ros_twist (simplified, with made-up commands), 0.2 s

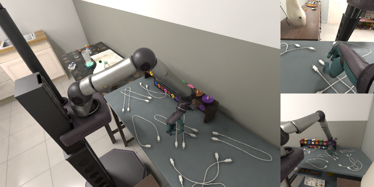R 399 -313 61, -19 -46 -87, -93 37 0, 6, tips 17 32 106, 18 62 108, 6 44 74, -10 40 66, -21 39 60. Base. Camera 46 -650 801, 35 67 -65, 82 -55 -13

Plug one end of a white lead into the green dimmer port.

twist: {linear: {x: -0.007, y: -0.018, z: -0.076}, angular: {x: 0.01, y: 0.01, z: -0.75}}
gripper: {position: 0.007}
thumb: {thumb_x: 0.000, thumb_y: 0.000, thumb_z: 0.000}
index: {index_x: 0.000, index_y: 0.000, index_z: 0.000}
middle: {middle_x: 0.000, middle_y: 0.000, middle_z: 0.000}
ring: {ring_x: 0.000, ring_y: 0.000, ring_z: 0.000}
little: {little_x: 0.000, little_y: 0.000, little_z: 0.000}
cmd_vel: {linear: {x: 0.000, y: 0.000}, angular: {z: 0.00}}
